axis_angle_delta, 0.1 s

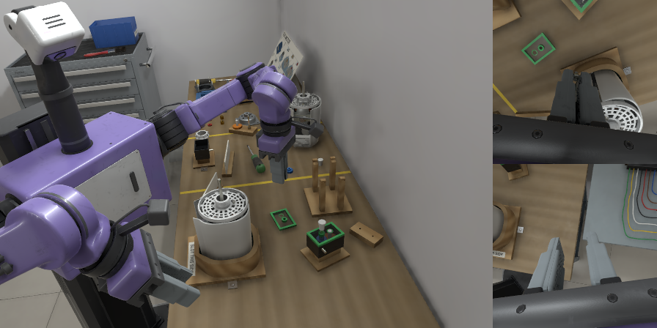R 502 -145 318, 31 49 -82, 84 -54 0, 30. L 424 255 234, 1 0 -100, 10 -99 0, 8. Base. Camera 816 -372 763, -51 66 -55, 82 57 -9

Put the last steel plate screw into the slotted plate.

right position: 0.0 0.0 0.0
left position: -5.0 -5.3 4.3; rotation: -0.03 0.04 1.00 13.5; gripper: 0.0
base: 0.0 0.0 0.0
